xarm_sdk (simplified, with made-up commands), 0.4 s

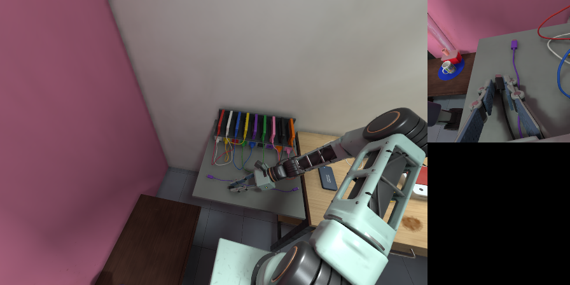R 386 146 23, -18 77 -62, 97 22 0, 22. Base. Camera -5 154 786, 63 16 -76, 24 -97 0
arm.set_servo_cartesian([385.5, 146.4, 22.6, -179.6, -52.0, 102.6])
arm.set_gripper_position(137)
base.move(0.0, 0.0, 0.0)

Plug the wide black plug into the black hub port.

arm.set_servo_cartesian([385.2, 146.3, 20.3, -179.9, -51.7, 102.8])
arm.set_gripper_position(75)
